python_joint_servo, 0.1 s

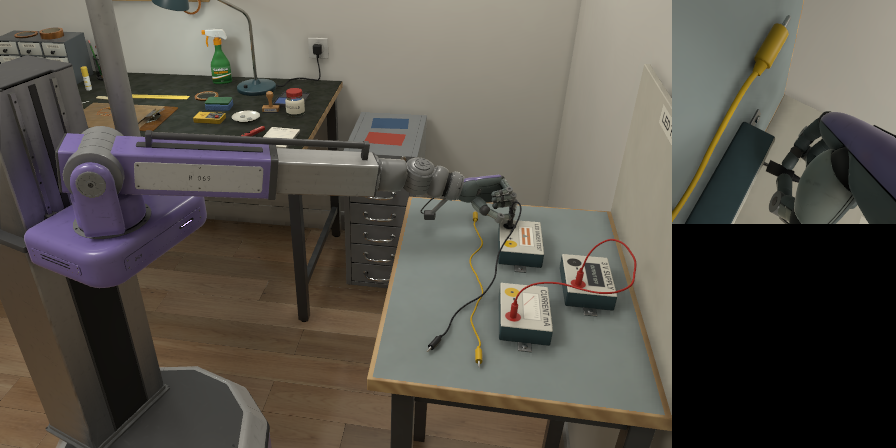R joints -38 81 199 -75 -21 -1, 790 457 60, 90 -33 -30, 35 94 1, 0, tips 16 38 104, 19 56 103, 7 32 70, -8 29 64, -17 31 57. Torso joints 586. Base. Camera 1061 -757 800, -44 73 -53, 87 50 -3
arm.servo_j([-0.670, 1.419, 0.199, -1.302, -0.361, -0.009])
arm.gripper.move(0.000)
arm.move_thumb(0.016, 0.038, 0.104)
arm.move_index(0.019, 0.056, 0.103)
arm.move_middle(0.007, 0.032, 0.070)
arm.move_ring(-0.008, 0.029, 0.064)
arm.move_little(-0.017, 0.031, 0.057)
torso.move(0.586)
base.move(0.000, 0.000, 0.000)

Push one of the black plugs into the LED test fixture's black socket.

arm.servo_j([-0.668, 1.406, 0.201, -1.334, -0.358, 0.024])
arm.move_thumb(0.021, 0.060, 0.085)
arm.move_index(0.024, 0.036, 0.086)
arm.move_middle(0.007, 0.032, 0.071)
arm.move_ring(-0.009, 0.029, 0.063)
arm.move_little(-0.016, 0.031, 0.058)
